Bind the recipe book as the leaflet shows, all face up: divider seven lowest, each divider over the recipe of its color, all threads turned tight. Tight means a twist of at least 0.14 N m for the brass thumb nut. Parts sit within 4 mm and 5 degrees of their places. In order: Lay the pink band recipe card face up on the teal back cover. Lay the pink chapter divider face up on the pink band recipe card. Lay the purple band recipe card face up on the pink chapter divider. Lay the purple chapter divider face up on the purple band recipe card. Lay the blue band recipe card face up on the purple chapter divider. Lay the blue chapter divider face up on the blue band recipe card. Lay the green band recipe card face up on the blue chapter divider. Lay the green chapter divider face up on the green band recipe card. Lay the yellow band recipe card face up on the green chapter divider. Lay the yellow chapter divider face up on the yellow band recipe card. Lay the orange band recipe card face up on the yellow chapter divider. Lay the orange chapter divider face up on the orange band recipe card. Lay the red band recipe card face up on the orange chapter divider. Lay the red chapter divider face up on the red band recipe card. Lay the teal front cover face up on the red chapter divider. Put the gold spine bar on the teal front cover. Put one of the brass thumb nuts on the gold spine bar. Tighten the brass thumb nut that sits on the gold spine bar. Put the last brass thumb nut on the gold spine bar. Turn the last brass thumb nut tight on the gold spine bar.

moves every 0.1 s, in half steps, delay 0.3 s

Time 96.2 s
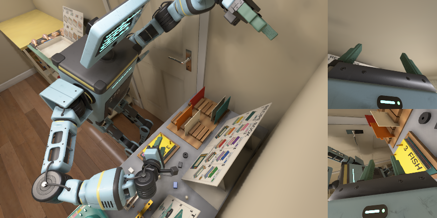C550 R480669339521541589515588456045e391641288 L559560351544534417436447444110e496582448

R581490558478496469500
R581494558481496470493e573490527
R582498557481496470500e567488528
R582502557480496468495
R581504558478496469500
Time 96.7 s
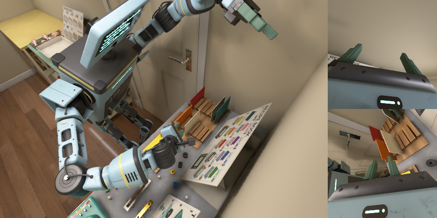C550 R502665355531550581542569441030e410640292 L559560351544534417436447444110e496582448

R583506558478496469500
R583512558478496469500
R579518556480496468500
R577524553480496468500
R568534547479498471500
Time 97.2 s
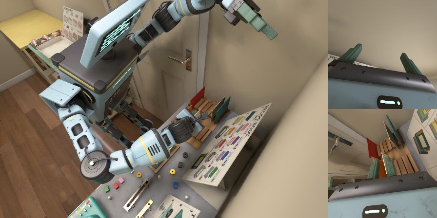C550 R524665371542554573561542433018e429638303 L559560351544534417436447444110e496582448

R557544538479498471500
R540550525483496473500
R520552510490498483500
R506544501
R502530499
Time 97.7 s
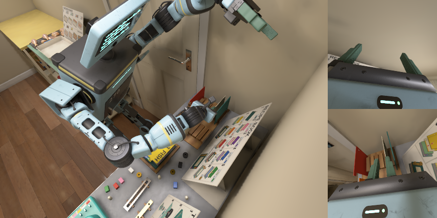C550 R543672385555554564572509431018e444641316 L559560351544534417436447444110e496582448

R500516500
R500508500
hold
hold
hold
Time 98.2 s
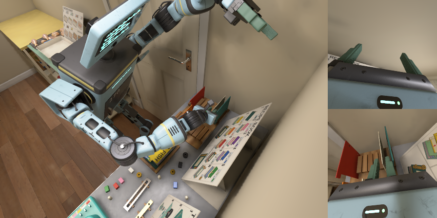C550 R546681387558552562573500432018e445647319 L559560351544534417436447444110e496582448

R499500498500500500482
hold
R500500500
hold
R500484500
R500456500e503464493
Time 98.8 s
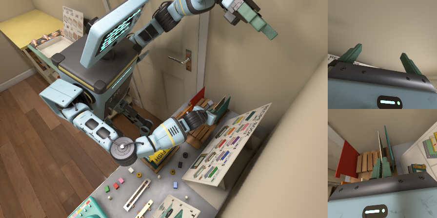C550 R546681387558552562573500431002e445647319 L559560351544534417436447444110e496582448

R500426500e504448492
R500406500
R499400498
R495400496501500504500
R478416483507502510500
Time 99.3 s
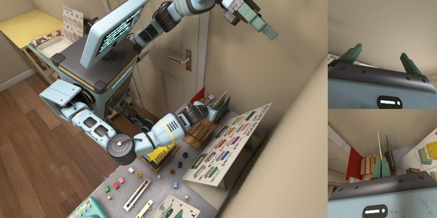C550 R546670387559552562573500431001e445640318 L559560351544534417436447444110e496582448

R454442464514504520500
R436466448520504528500
R428482443524504530500
R425494443524504530500
R422502442522504531500
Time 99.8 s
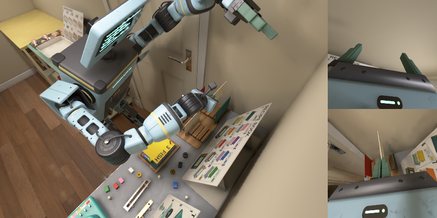C550 R539648381554554565571513430001e442628313 L559560351544534417436447444110e496582448

R422504442522504531500
R423510444522504531500e431512458
R425514443522504531500
R425516443521504529500
R425520443523504528500
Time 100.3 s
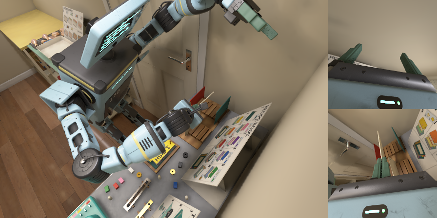C550 R519647366542553574559546433001e426631300 L559560351544534417436447444110e496582448

R426522445524504530500
R426526445522504531500
R427528446522504531500
R428532448522504531500
R430538449522504531500e439510490
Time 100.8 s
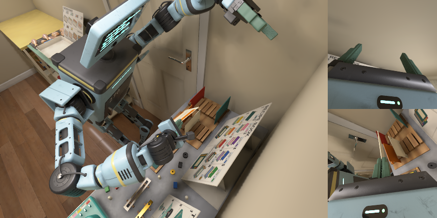C550 R498652350532547582540572443001e408635291 L559560351544534417436447444110e496582448

R432544450521504529500
R436548452523504528500
R445554458524504530500
R454558466522504531500
R467562477521504529500
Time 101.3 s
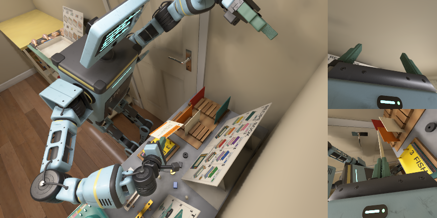C550 R479662336524537590515590459001e391639287 L559560351544534417436447444110e496582448

R478562486521504529500
R489554495517504524500
R496538498510502515500
R498524501
R500510500
